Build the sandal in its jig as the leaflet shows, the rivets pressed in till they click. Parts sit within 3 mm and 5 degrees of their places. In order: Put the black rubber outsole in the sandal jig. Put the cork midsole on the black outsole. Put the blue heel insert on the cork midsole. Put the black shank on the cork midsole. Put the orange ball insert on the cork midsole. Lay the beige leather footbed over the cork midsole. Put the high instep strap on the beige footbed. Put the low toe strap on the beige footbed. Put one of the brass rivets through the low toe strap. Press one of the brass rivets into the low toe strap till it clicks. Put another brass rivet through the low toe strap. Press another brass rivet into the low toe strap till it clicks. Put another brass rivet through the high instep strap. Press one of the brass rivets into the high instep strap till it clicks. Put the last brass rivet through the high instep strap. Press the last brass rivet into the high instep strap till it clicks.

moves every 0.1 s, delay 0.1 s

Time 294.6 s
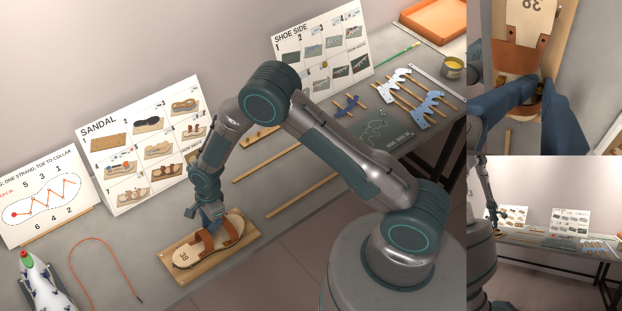C548 R479830473498600500447499584019e518680453

hold
hold
R502495500
R501487500
R503485498501500500500
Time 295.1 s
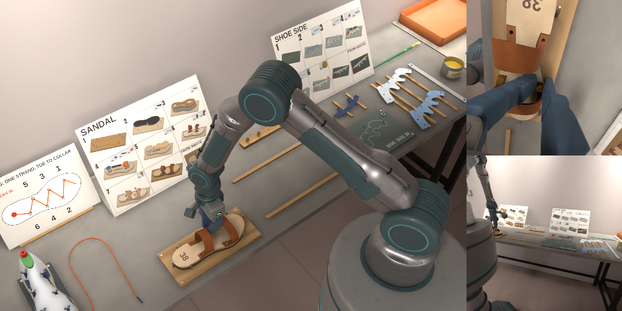C548 R479829473498600500446499584014e518679453

R506491494504500501500
R506499493505499501500
R503502495
R502505499
R501506500
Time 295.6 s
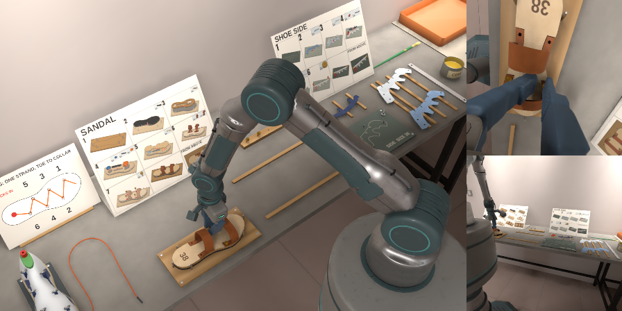C548 R480827471497600505446494584014e519676450

R501504500
R501503499
R501505499
R501508499
R501509499
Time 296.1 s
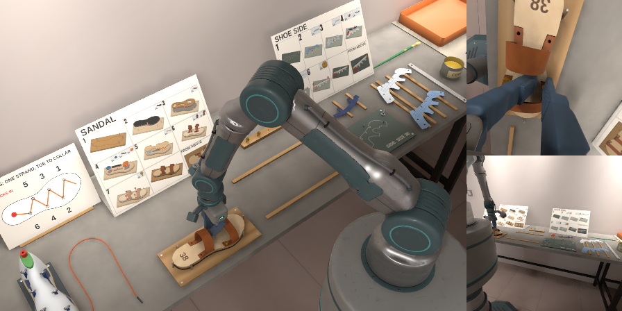C548 R480828471497600505446494584014e518677450

hold
hold
R501505499
R501501499
hold
R501501499
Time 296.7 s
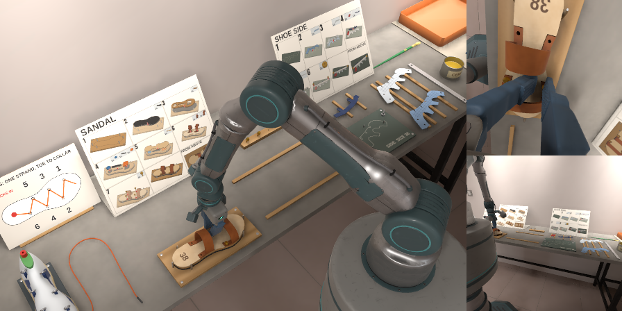C548 R480828471498600505446494584014e518677450

hold
hold
R500489499
R500476499
R502462504500500501500
R507457512500500501504
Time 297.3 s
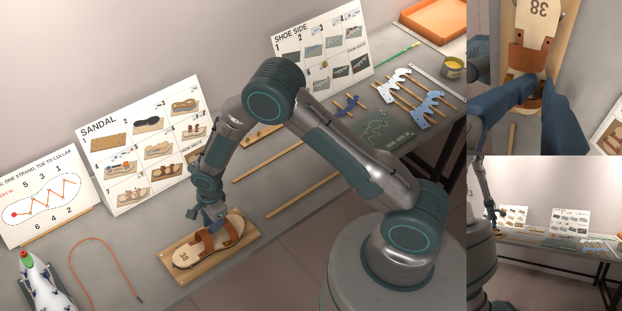C548 R480823471497600505446494584014e521674449

R512469527499499502500
R516486541499498503500
R518498548500498503500
R519503548500498503500
R519505548500497503500
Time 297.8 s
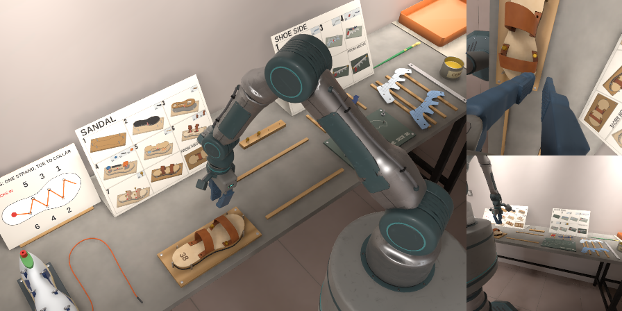C548 R486811488493600504444493583018e532665457

R519505548501497503500
R519505548501498503500
R519506548501498503500
R520506548500498503500
R520507548500498503500
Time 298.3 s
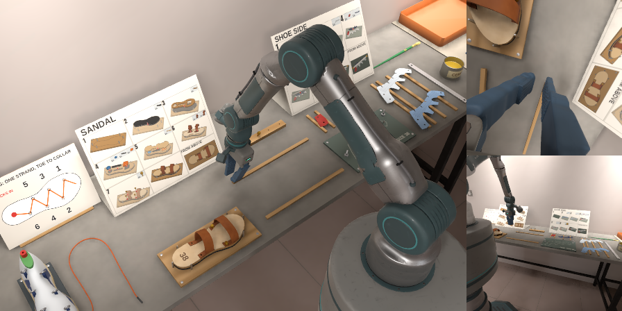C548 R496815514487599503441490580018e540671473

R519507548501498503500
R519507547501498503500
R519507548500497504500
R519509548500497504500
R519509548501498503500
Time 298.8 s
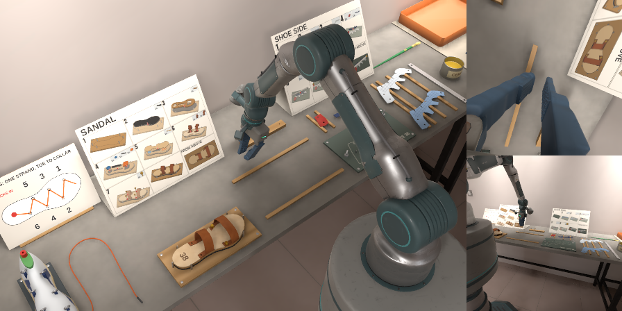C548 R507819541482598502438487577018e550681488

R518509547501498503500
R517508544500498503500
R516508540500498503500
R512506530
R509503520501499502500
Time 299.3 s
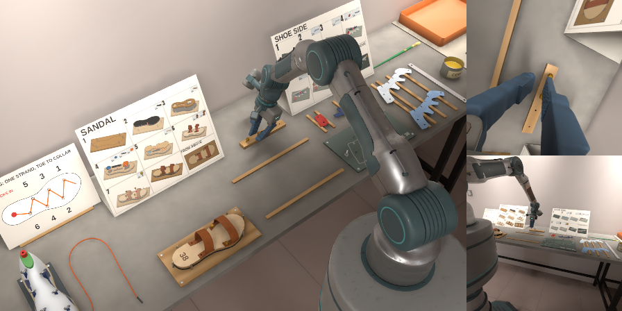C548 R516825566476597500435484574018e559697501

R504500509
R502499502
R500499499
hold
hold
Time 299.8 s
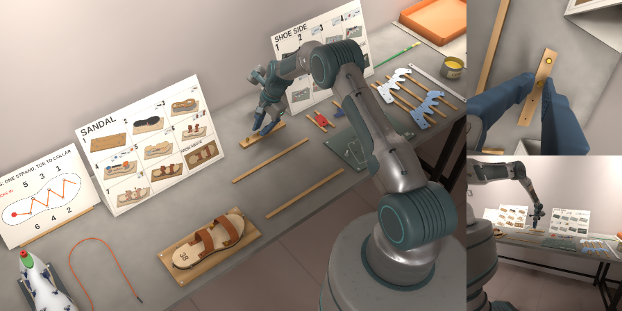C548 R518826571475597500434483573018e561701503

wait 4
R500499498
hold
R500498499
hold
hold
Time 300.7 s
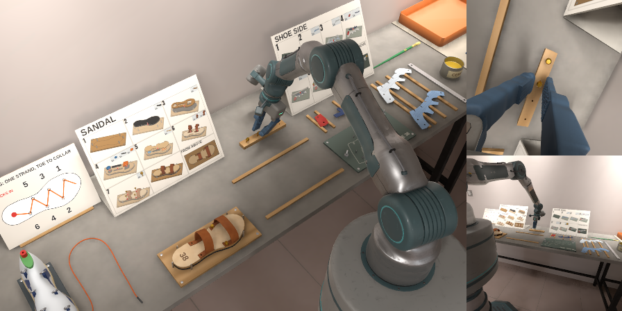C548 R518826571475597500434483574018e561701503

R498506499
R497513499
R497515498
R497510499
R499505498
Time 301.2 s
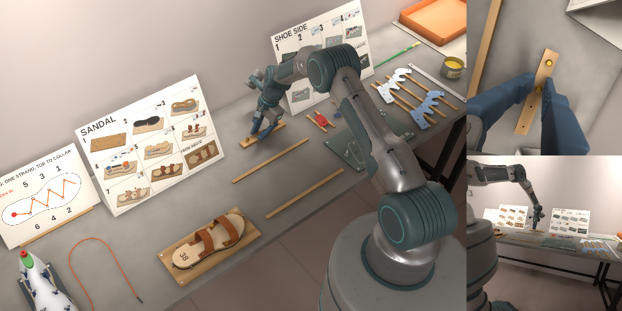C548 R517831571475597500434483574018e560705504

R501501498
hold
hold
R501498499500500500489
hold
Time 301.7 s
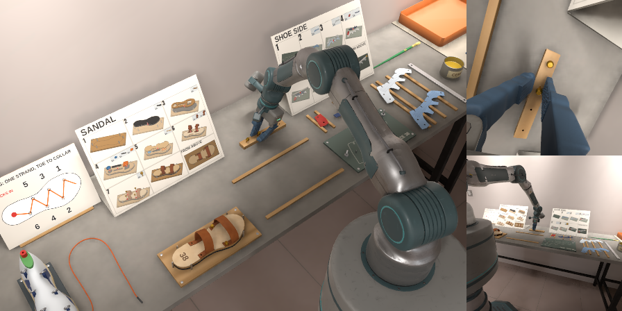C548 R517832571475597500434483574018e560706504

hold
hold
hold
R500499499501500500496
hold
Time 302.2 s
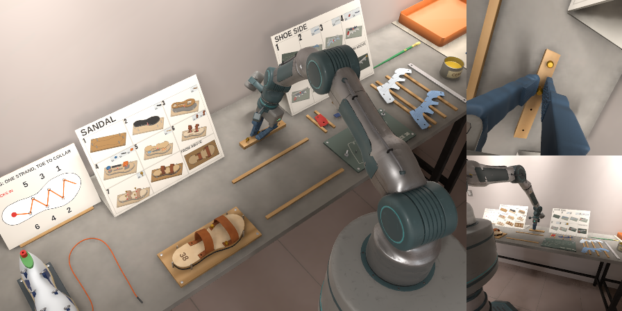C548 R517832571475597500434483573010e560706504

hold
R501498499499501497500
R501498499499501495500
R501498499500500495500
R501497499501500496500
